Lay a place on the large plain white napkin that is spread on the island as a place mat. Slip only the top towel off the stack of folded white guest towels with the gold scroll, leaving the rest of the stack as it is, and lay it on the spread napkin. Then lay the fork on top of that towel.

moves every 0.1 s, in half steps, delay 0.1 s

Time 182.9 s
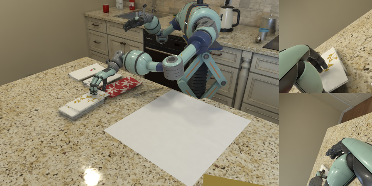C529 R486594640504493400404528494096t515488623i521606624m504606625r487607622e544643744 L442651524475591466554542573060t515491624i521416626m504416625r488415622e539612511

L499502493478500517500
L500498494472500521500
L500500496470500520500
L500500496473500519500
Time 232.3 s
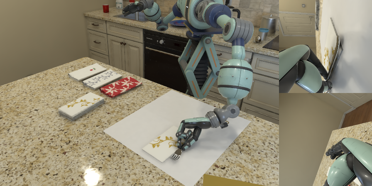C529 R486570640504493400404528494096t515488623i521606624m504606625r487607622e544619744 L536656427451561438584515448000t515463624i517445625m506456569r490459561e598566490

hold
Lt501494499r500499499
Lm500500499
Li501506498r500500499
hold
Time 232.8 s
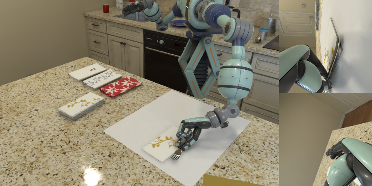C529 R486570640504493400404528494096t515488623i521606624m504606625r487607622e544619744 L536656427451561438584515448000t515463624i517445625m507456566r490458559e598566490

hold
Lt500493498m500500499
Li501507498r500499499
L504496502
L502492501t501493498
L502488501
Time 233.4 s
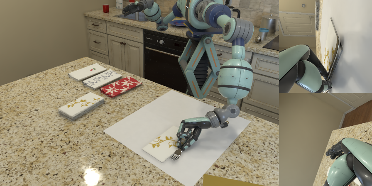C529 R486570640504493400404528494096t515488623i521606624m504606625r487607622e544619744 L536656427451561438584515448000t515463624i517445626m507456565r490457558e598566490

L502486501
L504482502
L504480502
hold
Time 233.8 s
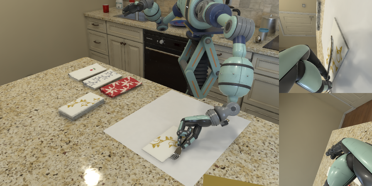C529 R486570640504493400404528494096t515488623i521606624m504606625r487607622e544619744 L536653426451561438584515448000t515463624i517445626m507456565r490457558e600562490

hold
hold
L501500503
L490498509497504501500
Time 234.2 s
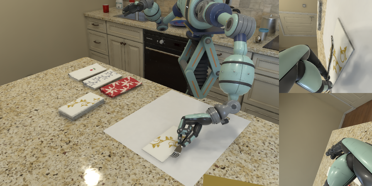C529 R486570640504493400404528494096t515488623i521606624m504606625r487607622e544619744 L536652426451561438584515448000t515463624i517445626m507456565r490457558e600562490

L479496515496510500500
L470496520493516501500
L467498523491520501500
L466504525491522501500
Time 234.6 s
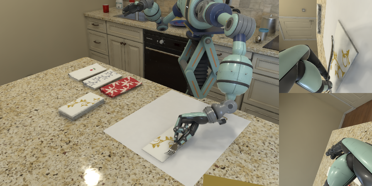C529 R486570640504493400404528494096t515488623i521606624m504606625r487607622e544619744 L531651430445558440579513441000t515463624i517445626m507456565r490457558e599563490

L469508522491518501500
L476514516495512502500
L484516513
L494514509
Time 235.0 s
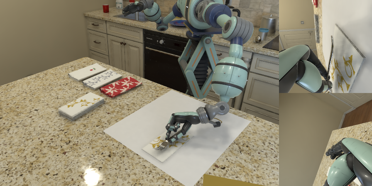C529 R486570640504493400404528494096t515488623i521606624m504606625r487607622e544619744 L524653433439555443573510432000t515463624i517445626m507456565r490457558e597566490

L501508503
L504504502
hold
L503502503
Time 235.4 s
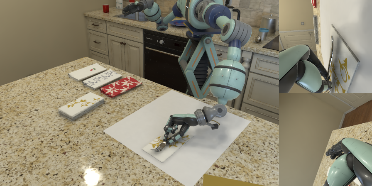C529 R486570640504493400404528494096t515488623i521606624m504606625r487607622e544619744 L523655434438555443572511432000t515463624i517445626m507456565r490457558e596568490

hold
L504500502
hold
hold
